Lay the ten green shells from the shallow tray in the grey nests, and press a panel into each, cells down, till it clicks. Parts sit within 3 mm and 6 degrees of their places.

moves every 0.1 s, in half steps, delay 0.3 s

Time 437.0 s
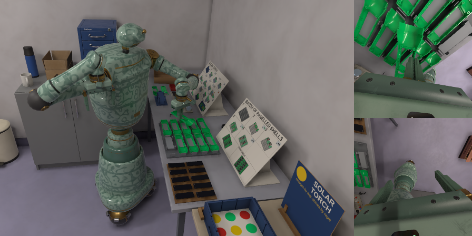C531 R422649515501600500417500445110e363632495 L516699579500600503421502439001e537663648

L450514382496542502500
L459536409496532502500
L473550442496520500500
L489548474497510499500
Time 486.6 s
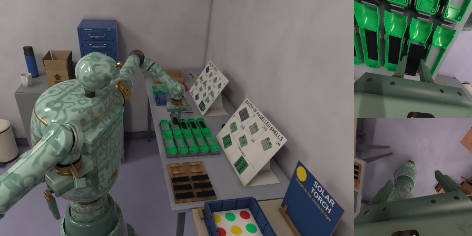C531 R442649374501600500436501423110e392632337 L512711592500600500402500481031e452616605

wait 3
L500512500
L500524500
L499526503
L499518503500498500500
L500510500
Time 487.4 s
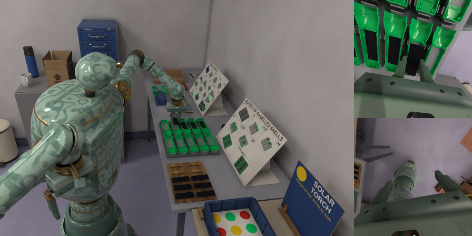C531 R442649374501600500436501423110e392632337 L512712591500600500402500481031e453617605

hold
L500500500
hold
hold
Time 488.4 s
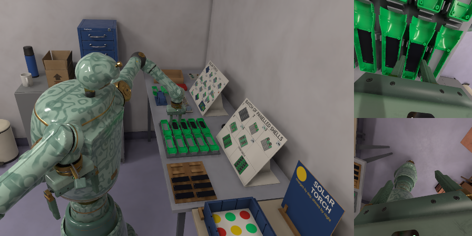C531 R442649374501600500436501423110e392632337 L512716592500600500402500480037e454619606

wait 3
L499498498500500500463
L498500496
L498508496500502500500
L497516499
L498520501
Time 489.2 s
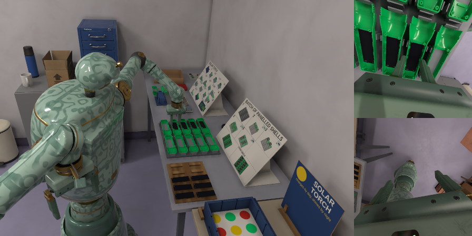C531 R442649374501600500436501423110e392632337 L512715592500600500402500480025e454619606

L500520500
L500518500
L500520500
L500522500
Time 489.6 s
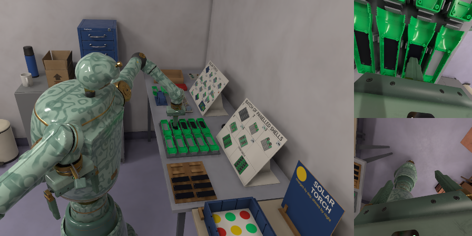C531 R442649374501600500436501423110e392632337 L511718591500600500402500481000e455620606

L500514500
L500490500
L500466500
L500462500
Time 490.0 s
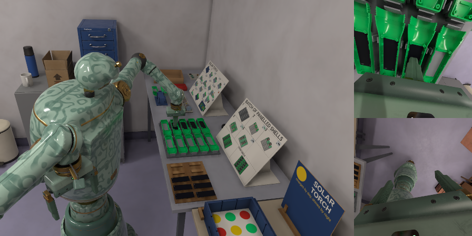C531 R441649374501600500436501423110e392632337 L511718591500600500402500481000e455621606

hold
hold
hold
hold
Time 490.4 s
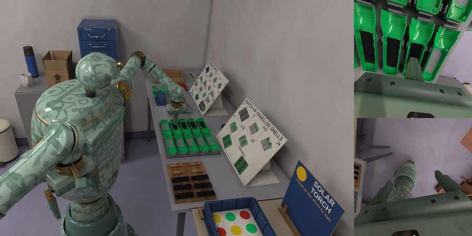C531 R442649374501600500436501423110e392632337 L512714591500600500402500481000e454617605

hold
L498488501500500500540
L500478496500498500500
L506472478500490500500
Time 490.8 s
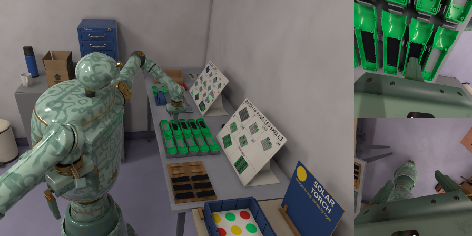C531 R442649374501600500436501423110e392632337 L512713591500600500402500481000e454617605

L513476453500480500500
L520486429500470500500
L527494409500462500500e534546503
L531498389499454498500e546578502
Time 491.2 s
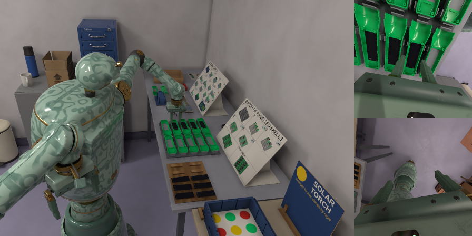C531 R442648374501600500436501423110e392632337 L512710589500600500402500478040e453616605

L534500375499446498500
L535502368500442500500
L537502367500442500500
L539500366499442498500
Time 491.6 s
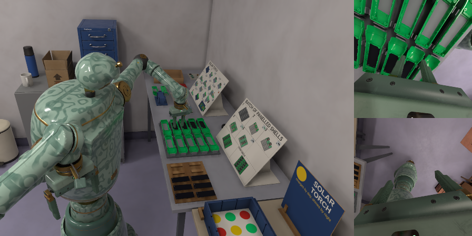C531 R442649374501600500436501423110e392632337 L517708571500600500411500454040e460624605

L538500364499444498500
L538500364500444500500
L537500365500444500500
L537498365499442498500
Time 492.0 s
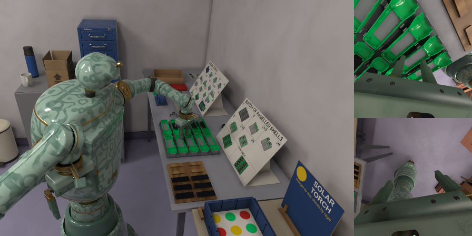C531 R442648374501600500436501423110e392632337 L524708544500600500437500422040e476655598

L535498368499442498500
L535500368499444498500e569508386
L534502370497446499500e556506385
L529508388497452499500e540506399
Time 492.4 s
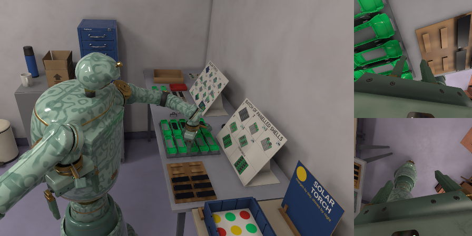C531 R442649374501600500436501423110e392632337 L532708516500600501473501404040e496665577

L522516413497460499500
L514524446497474499500
L506526474497486499500
L501520493
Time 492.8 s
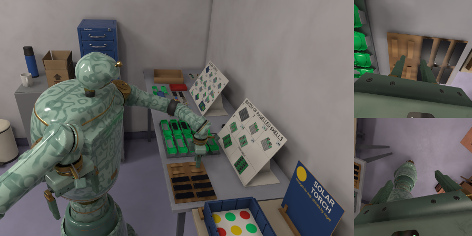C531 R442649374501600500436501423110e392632337 L539708489500600501510501400040e508666553

L500512500
hold
hold
hold
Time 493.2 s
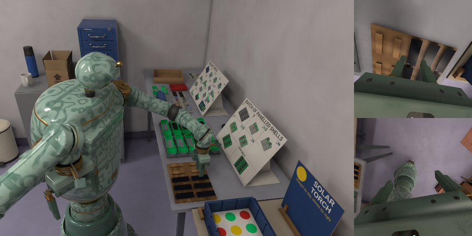C531 R442649374501600500436501423110e392632337 L541713481500600500522500403040e510668546

hold
L503512501
L506526500
L505532502
L503530501
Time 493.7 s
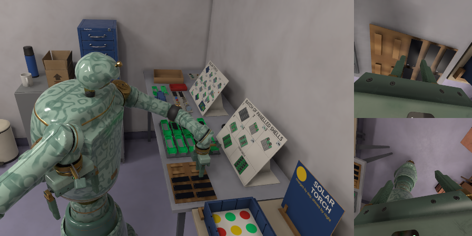C531 R442649374501600500436501423110e392632337 L541713482500600500522500403040e509668546

L501524502
L500518500
L500510500
L500506500
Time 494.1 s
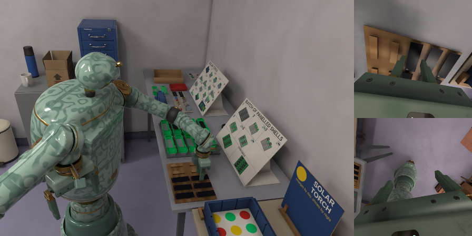C531 R442649374501600500436501423110e392632337 L542719482500600500522500403040e508672545

hold
hold
hold
L498500501500500500487
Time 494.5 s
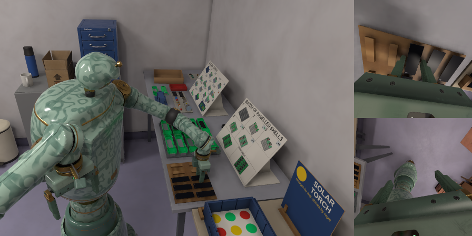C531 R442649374501600500436501423110e392632337 L542722482500600500522500403040e507673545

hold
hold
hold
L500496500500500500493
L500490500500500500504
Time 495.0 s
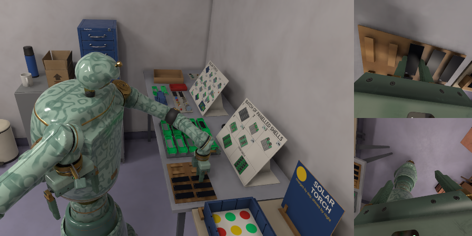C531 R442649374501600500436501423110e392632337 L542722482500600500522500403031e507673545

L500478500
L501464502
L496450510500504500500e509476511
L487438527501512502500e508470529
L474444557501524502500e497472560
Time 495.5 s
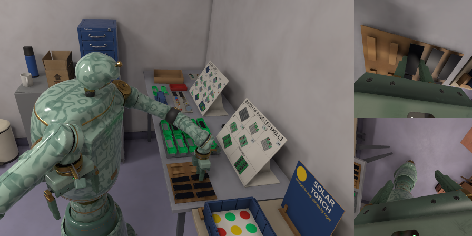C531 R442649374501600500436501423110e392632337 L542719482500600500522500403031e508672545

L459464593501540502500e475484595
L448484619501550502500e453494615
L443496628503554501500e437496618
L443500628503556501500
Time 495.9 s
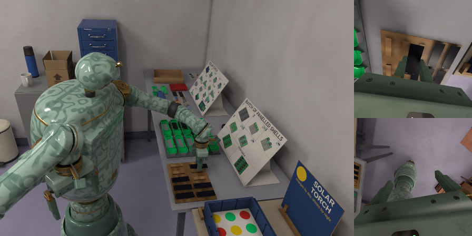C531 R442649374501600500436501423110e392632337 L539708490500600500510500401031e509667552

L443500628501556502500
L444500630502554504500
L444500630503554503500
L443500628503554501500
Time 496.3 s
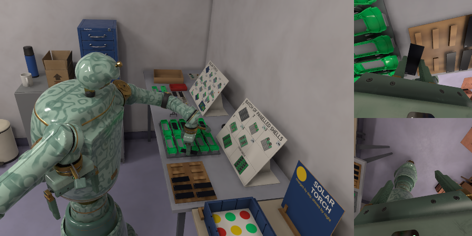C531 R442649374501600500436501423110e392632337 L528707515501600500472500404031e496665576

L441500629501556502500
L443498626501556502500
L446496625501556502500
L446496625500556500500
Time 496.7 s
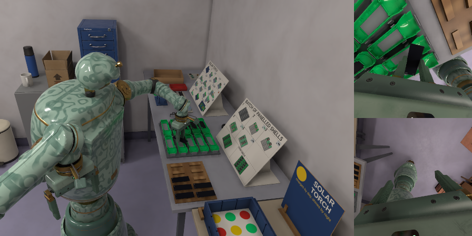C531 R442649374501600500436501423110e392632337 L516707542500600500438500422031e476654598

L445496627500556500500
L449498617500550500500e426426490
L457504598500542500500
L469510570500532500500
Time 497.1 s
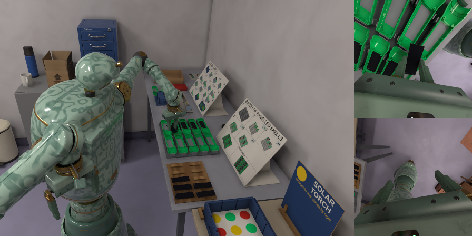C531 R442649374501600500436501423110e392632337 L505707568500600500412500452031e457618605

L480514545503522501500
L490512524503512501500
L495508509
L499504503
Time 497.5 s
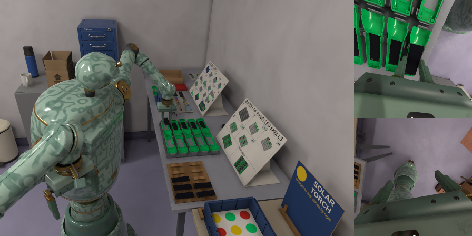C531 R442649374501600500436501423110e392632337 L497709587500600500402500478031e445607603

hold
hold
hold
L498514501
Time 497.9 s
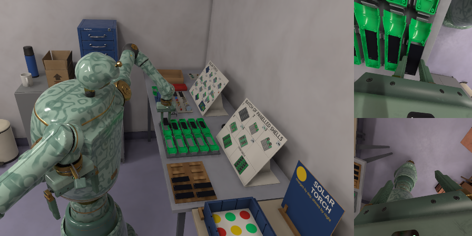C531 R442649374501600500436501423110e392632337 L497710589500600501402500481031e444607603

L499526503500498500500
L501526502
L500518500
L498512501
L498506501
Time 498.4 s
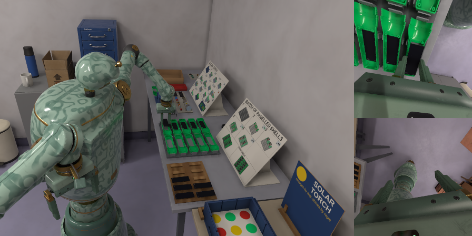C531 R442649374501600500436501423110e392632337 L496713589500600500402500481031e445609604

hold
hold
L500498500500500500510
L500496500500500500506
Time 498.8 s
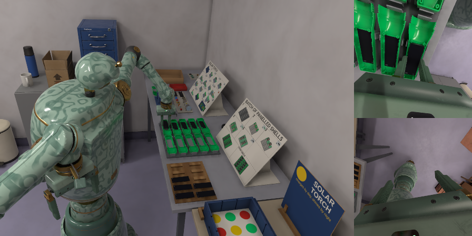C531 R442649374501600500436501423110e392632337 L496716589500600501402500480031e447611604

L500496500
hold
hold
hold
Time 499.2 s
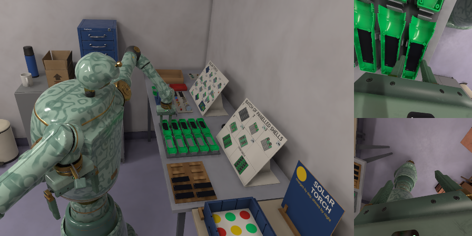C531 R442649374501600500436501423110e392632337 L497716589500600501402500480041e447610604

hold
L499498498498500501463
L498498496
L499508498
L499518498
L499522498
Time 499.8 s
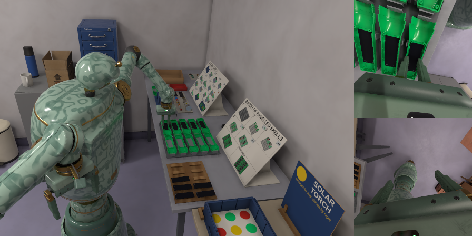C531 R442649374501600500436501423110e392632337 L496715589500600500402500480007e447610604

L500520500
L499518503
L499522503
hold
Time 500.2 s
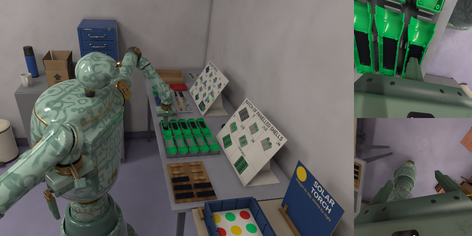C531 R442649374501600500436501423110e392632337 L496718588499600500402499480000e448612605

L498516501500500500500
L498490501
L498466501
L501464502
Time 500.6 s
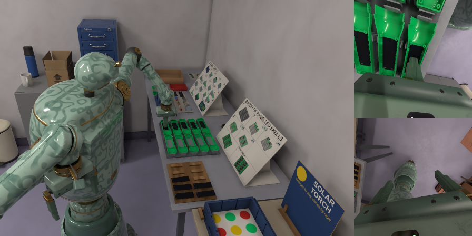C531 R441649373501600501436501423110e391632337 L496718588500600500402500480000e448612605

L499480498
hold
hold
hold
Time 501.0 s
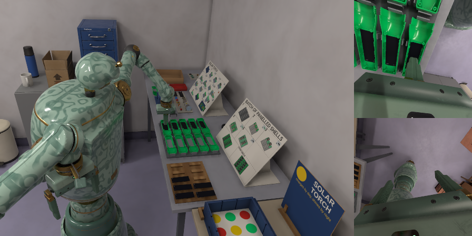C531 R442649374501600500436501423110e392632337 L496713589500600500402500480000e446609604

hold
L498488501500500500540
L500478496500498500500e486492497
L503474477500490500500
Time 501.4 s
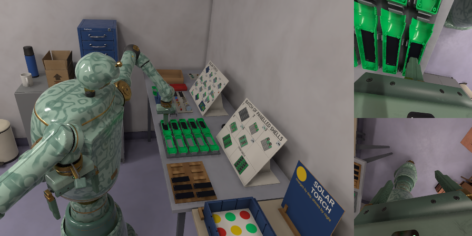C531 R442649374501600500436501423110e392632337 L496713588500600500402500480000e446608604

L509478455500482500500
L515486428500470500500
L519494405498462501500
L522498387498454501500
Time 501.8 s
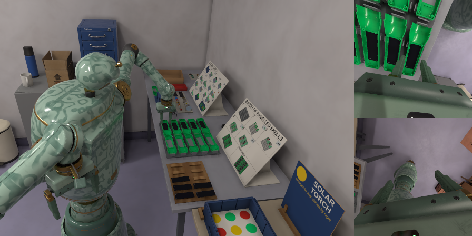C531 R442648374501600500436501423110e392632337 L497709585500600500403500476040e444607603

L524500373499446498500e567582511
L526500365499444498500
L526500365500442500500
L525502368498442501500
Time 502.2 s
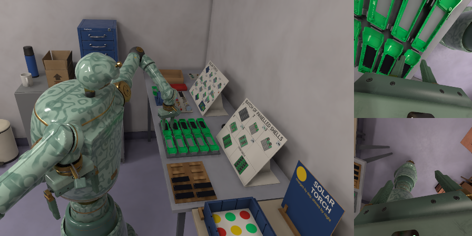C531 R442649374501600500436501423110e392632337 L501708565500600500414500449040e453611604

L527500369497444499500
L530498366499444498500
L529498362502444499500
L527500363500444500500
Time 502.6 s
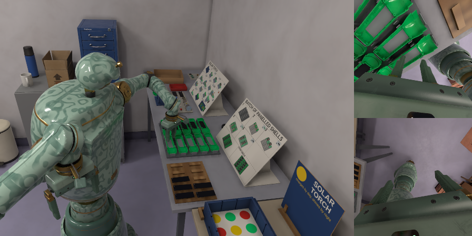C531 R442648374501600500436501423110e392632337 L506708537499600499441499419040e469646603

L525498364499444498500
L525498364499444498500e584514376
L524500366498444501500e569508375
L521508385498452501500e546508394
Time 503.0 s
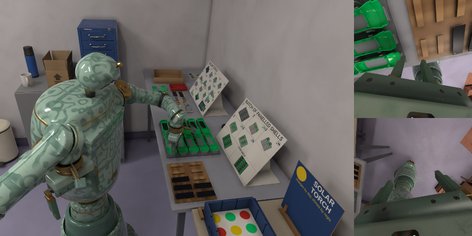C531 R442649374501600500436501423110e392632337 L512708509500600500477500403040e491667581

L517516411497460499500
L511522443497474499500
L505526470497486499500
L500520489498494501500
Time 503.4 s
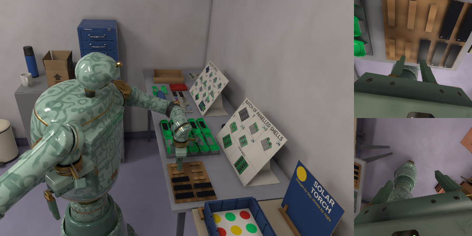C531 R442649374501600500436501423110e392632337 L516708483500600501513501401040e506669555

L499512498
hold
hold
hold
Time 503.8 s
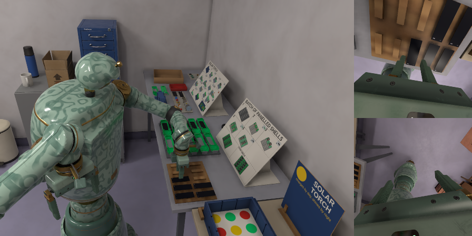C531 R442649374501600500436501423110e392632337 L517713477500600500522500402040e507671547

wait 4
L499500503
hold
hold
hold
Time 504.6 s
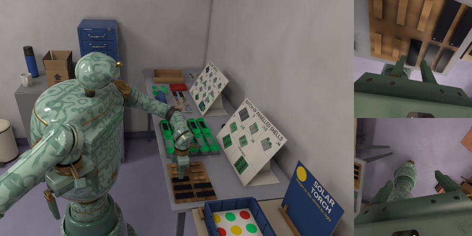C531 R442649374501600500436501423110e392632337 L517713477500600500522500403040e507672547

L503512501
L505524502
L505532502
L505532502e484528498
L503526501
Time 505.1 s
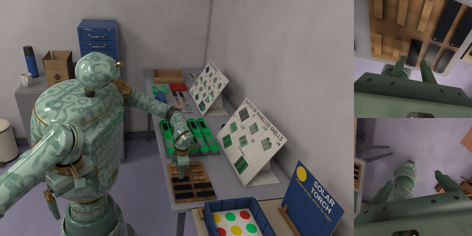C531 R442649374501600500436501423110e392632337 L518714477500600500522500403040e507673548

L500518500
L498510501
L498506501
hold
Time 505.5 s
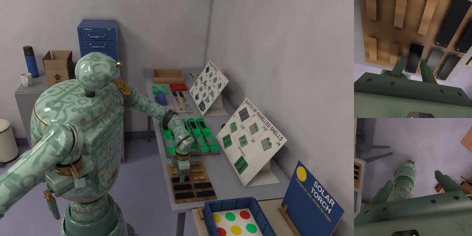C531 R442649374501600500436501423110e392632337 L519720478500600500522500403040e504678548

hold
hold
L500498500500500500487
hold
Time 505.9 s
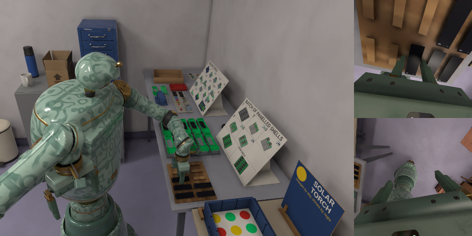C531 R442649374501600500436501423110e392632337 L519722478500600500522500403040e503679548

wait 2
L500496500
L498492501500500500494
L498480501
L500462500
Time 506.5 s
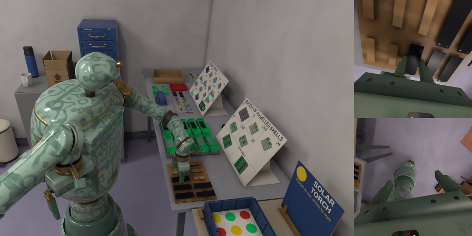C531 R442649374501600500436501423110e392632337 L519722478500600500522500403031e503679548

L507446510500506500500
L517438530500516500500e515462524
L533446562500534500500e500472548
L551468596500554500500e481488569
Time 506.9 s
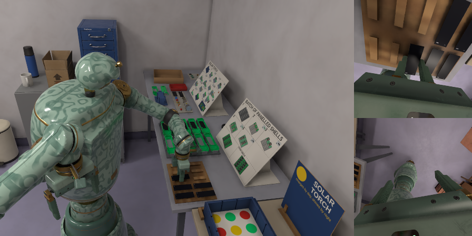C531 R442649374501600500436501423110e392632337 L519718478500600500522500402031e505676548

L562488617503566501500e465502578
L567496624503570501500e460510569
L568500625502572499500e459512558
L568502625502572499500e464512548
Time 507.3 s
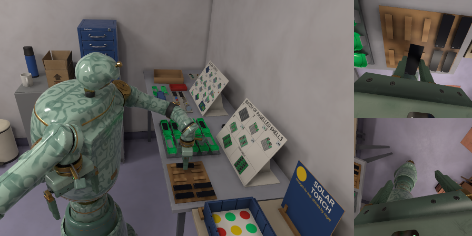C531 R442649374501600500436501423110e392632337 L525708489500600499499499400031e505670557

L568502625502570499500e469512535
L568500625502570499500e476500530
L568500625504572498500e483496522
L567500624503572497500
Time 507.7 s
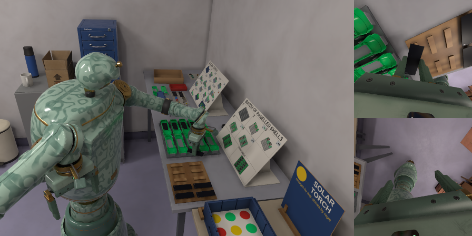C531 R442649374501600500436501423110e392632337 L540707515500600499450499414031e497672570

L561504613502566499500e500496504
L551506596502554499500e506494498
L538510571502540499500
L525514544501526497500
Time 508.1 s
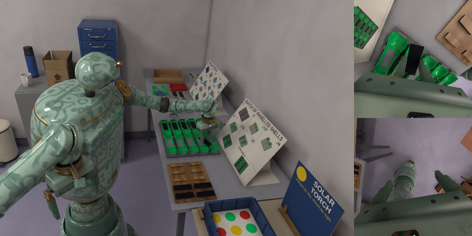C531 R442649374501600500436501423110e391632337 L554707540500600499414499450031e494672574

L513514525501514497500
L505512511502506499500
hold
hold
